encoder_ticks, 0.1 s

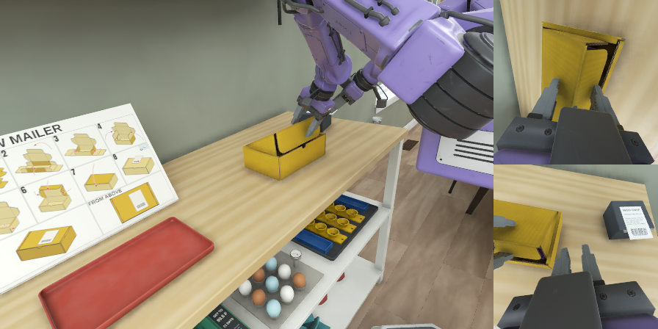R joints 129 54 43 138 -120 -72 100, 498 -181 158, 75 2 -66, 24 -94 25, 22. L joints 127 -1 51 99 -74 -58 22, 521 -44 123, 50 -1 -87, -86 1 -50, 55. Torso joints 759. Base. Camera -9 668 423, 68 -59 -43, -69 -72 -10
3517,2662,2534,3620,679,1233,3188,22,3488,2033,2623,3175,1208,1393,2301,55,759,0,0,2048

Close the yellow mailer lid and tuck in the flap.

3583,2658,2522,3560,862,1302,2926,22,3494,2005,2600,3199,1152,1415,2369,53,759,0,0,2048
